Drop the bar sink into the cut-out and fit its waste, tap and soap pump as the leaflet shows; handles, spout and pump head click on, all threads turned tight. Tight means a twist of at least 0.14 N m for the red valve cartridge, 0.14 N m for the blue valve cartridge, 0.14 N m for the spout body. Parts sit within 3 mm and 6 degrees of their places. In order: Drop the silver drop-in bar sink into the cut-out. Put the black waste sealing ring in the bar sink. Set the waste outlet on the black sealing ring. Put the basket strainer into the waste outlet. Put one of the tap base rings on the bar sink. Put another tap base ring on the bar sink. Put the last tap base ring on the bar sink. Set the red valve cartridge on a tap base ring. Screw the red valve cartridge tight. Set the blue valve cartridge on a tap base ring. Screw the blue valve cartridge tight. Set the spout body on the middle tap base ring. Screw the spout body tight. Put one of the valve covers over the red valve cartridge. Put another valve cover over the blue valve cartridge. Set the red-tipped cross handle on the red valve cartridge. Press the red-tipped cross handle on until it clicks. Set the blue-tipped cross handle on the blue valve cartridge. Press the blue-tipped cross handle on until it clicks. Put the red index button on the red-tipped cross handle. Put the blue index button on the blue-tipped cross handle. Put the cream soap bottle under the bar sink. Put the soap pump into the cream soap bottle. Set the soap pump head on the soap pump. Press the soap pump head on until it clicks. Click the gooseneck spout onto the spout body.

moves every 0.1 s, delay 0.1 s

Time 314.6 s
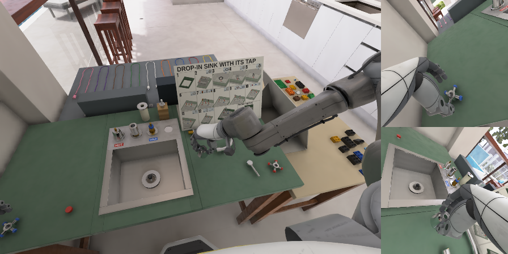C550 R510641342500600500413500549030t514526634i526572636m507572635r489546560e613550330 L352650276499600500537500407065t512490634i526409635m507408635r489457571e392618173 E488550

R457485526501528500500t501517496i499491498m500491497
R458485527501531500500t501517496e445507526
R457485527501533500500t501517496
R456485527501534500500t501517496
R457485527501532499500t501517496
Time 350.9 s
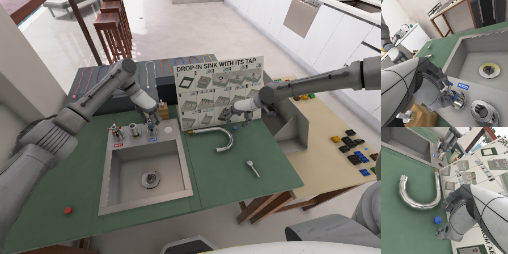C550 R555650381500600500405500531051t513517634i525584635m507585635r489543571e620543322 L455642375501600498411502546027t515472634i526430635m507429635r489453560e409589308 E488550

Li500499500m500499500
Lt500501500i500499500
Lt500501500m500499500
Lt500501500i500498500m500498500
Lt499504500i500495500m500495500
Lm500495500
Lt500502500i500496500r500501502
Lt500499500m500499500r500502505
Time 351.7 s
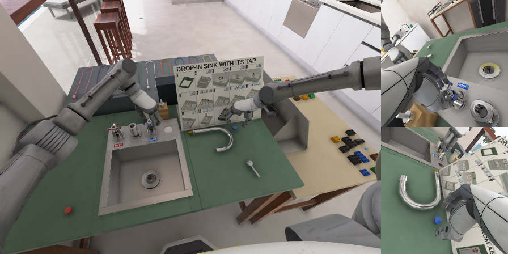C550 R555650381500600500405500531051t513517634i525584635m507585635r489543571e620543322 L455642375501600498411502546037t514477634i526425636m508424635r489453560e409589308 E488550

L499495498t500498500r500503507
L499489498m499501500r500502507
L498486500t500499500r500501506
L495488502t500499500
L495491503
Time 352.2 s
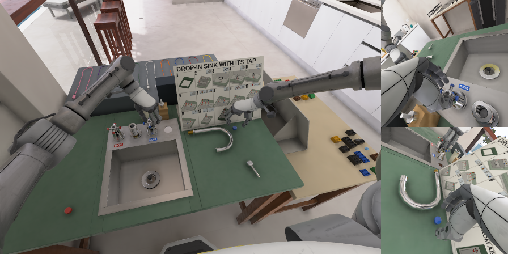C550 R555650381500600500405500531051t513517634i525584635m507585635r489543571e620543322 L454639375501600498411502546037t514476634i526423636m507423635r489457569e408588308 E488550

Lr500500501
hold
L499499498
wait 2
Lt500498500i500503500m500502500
Lt501495500i500506500m500505500
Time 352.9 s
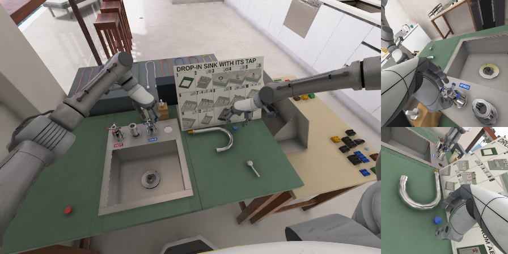C550 R555650381500600500405500531051t513517634i525584635m507585635r489543571e620543322 L453637377501600498411502546036t514475634i526423636m507423635r489457571e408587309 E488550

Lt501492500i500509500m500508500
Lt502490500i500511500m500510500
Lt502489500i500506500m500511500
Lt501494500i500506500m500505500
Li500504500m500504500
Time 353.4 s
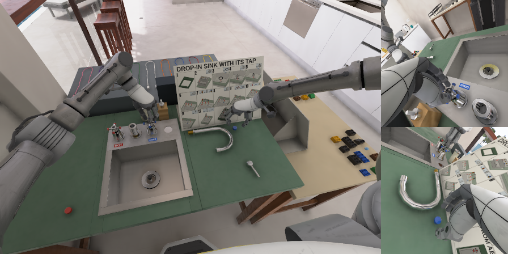C550 R555650381500600500405500531051t513517634i525584635m507585635r489543571e620543322 L453637377501600498411502546012t516463634i526435636m507436636r489457571e408587309 E488550

Lt500498499i500504499m500502499
Lt501487496i499508497m500508497r500500498
Lt500499500i500501500m500501500r499500500
L499500498t500495498i499503499m500502499r500500499
L499502498t499506502i500497501m500497501r500500501
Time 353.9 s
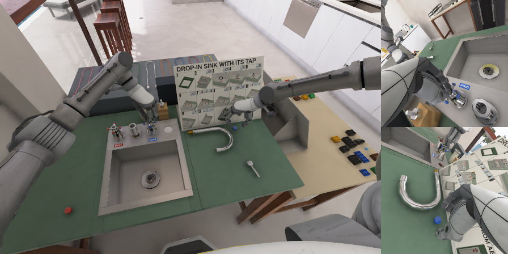C550 R555650381500600500405500531051t513517634i525584635m507585635r489543571e620543322 L453637377501600498411502546000t518456633i526441635m507441634r489457570e408587309 E488550

L499505498t499503502m500498501
L499507498t499504502
L499509498
L499513499
L498516499i501497502
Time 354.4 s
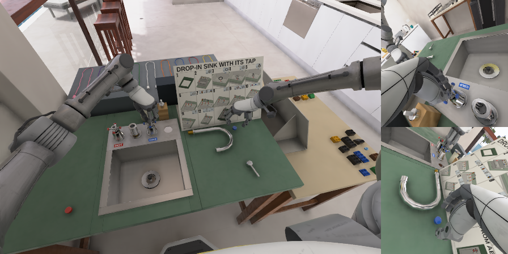C550 R555650381500600500405500531051t513517634i525584635m507585635r489543571e620543323 L453639377501600498411502546003t517460635i525441634m507441634r489457571e409587310 E488550

Lm500497502
Li501495502
L497510500i501494502m501496502
L497505499i501493502m501495502
L498499499t500499500i501493503
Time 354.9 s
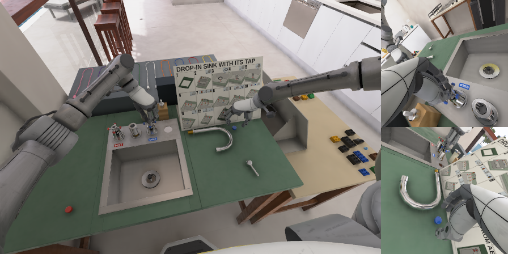C550 R554651382500600500405500531051t513517634i525584635m507585635r489543571e620543324 L453639378501600498412502547003t517461634i525442634m507441634r489457571e410587311 E488550

L498495498
Li501494502m500497502
L500496497i500501500m500500501
Li500503499m499502500
Lm500503499
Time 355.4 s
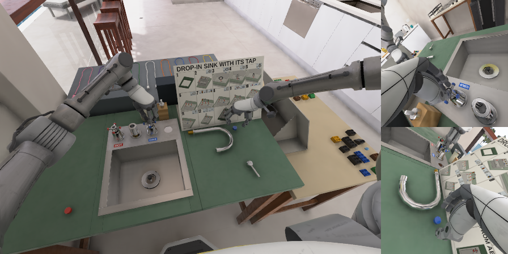C550 R555650381500600500405500531051t513517634i525584635m507585635r489543571e620542322 L453637377501600498411502546008t517460635i526436637m507436637r489457571e408587309 E488550

Lt500501500i500502499m500501499
L500499498t499504500i500497499m500497499
L501499497t499508499i500493499m500493499
L502499496t498510500i500490500m500490500
L502499496t498511500i500489500m500489500
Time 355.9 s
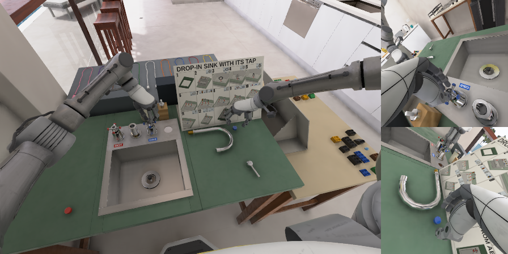C550 R555650381500600500405500531051t513517634i525584635m507585635r489543571e620543322 L454637376501600498411502546015t516465634i526434635m507434635r489457571e408587309 E488550

L502499496t499509500i500491500m500491500
L501500496
L500503497
L500506498
L500509498
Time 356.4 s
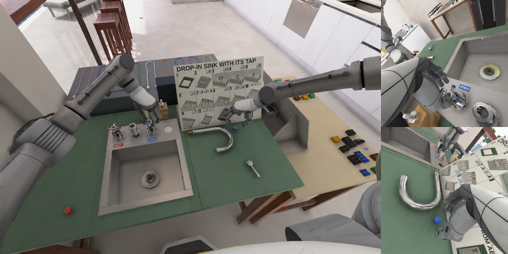C550 R555650381500600500405500531051t513517634i525584635m507585635r489543571e620543322 L455639375501600498411502546036t514475634i526423635m507423635r489457571e408588308 E488550

L500510498
L499509498
L499508498
hold
hold
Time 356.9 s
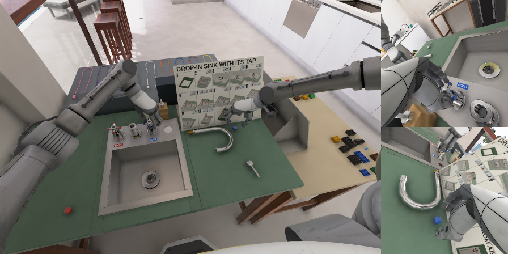C550 R555650381500600500405500531051t513517634i525584635m507585635r489543571e620543322 L455644375501600498411502546036t514476634i526423635m507423635r489457571e409590308 E488550

hold
Lt501496500i500503500m500503500
Lt501495500i500504500m500505500
Lt500498500i500504500
Lt500501500i500504500m500505500
Lt500501500i500504500m500505500
